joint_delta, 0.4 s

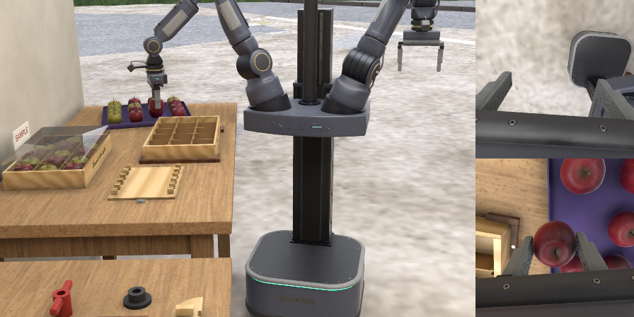R joints 42 9 -24 106 -6 47 -3, 207 -553 87, 0 -1 -100, -86 -52 0, 54. L joints -17 -20 -31 110 -30 84 -11, 252 400 251, 0 0 -100, 0 -100 0, 110. Torso joints 521. Base. Camera 2260 348 578, -92 -26 -31, -27 96 -3

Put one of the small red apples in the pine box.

R385530553466445537619493 L500500500500500500500500 B500500500
